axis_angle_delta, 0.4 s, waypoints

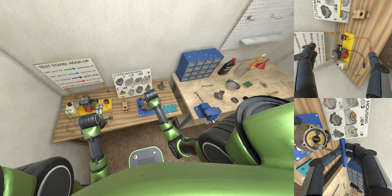R 578 -128 1105, 80 -10 -59, 59 -6 81, 7, tips 0 -11 144, 12 13 146, -12 13 147. L 446 248 1147, 76 5 -64, -64 -5 -77, 126, tips 0 75 145, 12 -74 147, -12 -74 147. Base. Head -12 58. Camera 97 -14 1834, 52 -11 -85, -21 -98 0

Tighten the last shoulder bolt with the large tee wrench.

right position: 1.3 -0.5 -0.2; rotation: 0.00 0.00 -1.00 59.0; gripper: 0.0; thumb: 0.0 2.4 -1.4; index: 0.0 -2.0 -1.0; middle: 0.0 -2.4 -1.2
left position: 0.2 0.0 -0.1
base: 0.0 0.0 0.0
